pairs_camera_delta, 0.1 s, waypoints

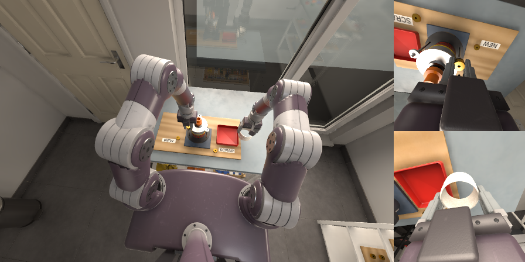R 304 3 896, 0 49 87, 99 11 -6, 84. L -46 -25 811, 1 49 87, -99 -9 6, 24. Base. Head 7 60. Camera 885, 0 -49 -87

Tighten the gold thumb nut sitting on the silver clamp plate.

R: position x=+0 y=-1 z=+0 rotation rx=-0.2 ry=-0.1 rz=-0.4 grip=-10 | L: position x=+0 y=+0 z=+0 rotation rx=+0.1 ry=+0.1 rz=+0.2 grip=-24 | base forward=+0 left=-1 turn_left=+0.0 | head pan=-0.2 tilt=-0.1
